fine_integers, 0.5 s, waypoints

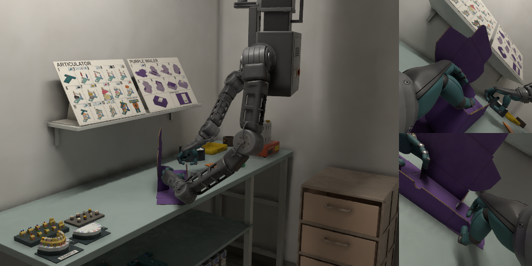R 449 -74 59, 9 4 -100, 90 42 10, 14, tips 17 26 106, 17 68 108, 6 44 74, -10 40 66. L 422 143 83, 11 -99 -11, -95 -7 -31, 43, tips 18 -18 124, 21 -76 125, 4 -75 125, -12 -76 121. Base. Camera -300 1972 671, 31 -93 -20, -95 -32 0
44917,-7443,5875,16581,26086,1296,1435,1698,2623,10630,1717,6760,10753,580,4355,7431,-988,4038,6627,42213,14252,8319,12098,-14964,14438,4289,1755,-1767,12441,2115,-7564,12528,431,-7547,12519,-1246,-7562,12084,0,0,0

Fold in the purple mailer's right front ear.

44969,-7724,4338,16565,26096,1335,1039,1695,2785,10632,1732,6530,10768,682,4351,7425,-988,3938,6627,41715,14196,7453,12024,-14767,14493,4665,775,-1378,12351,2112,-7581,12530,434,-7563,12524,-1446,-7462,12184,0,-1,0
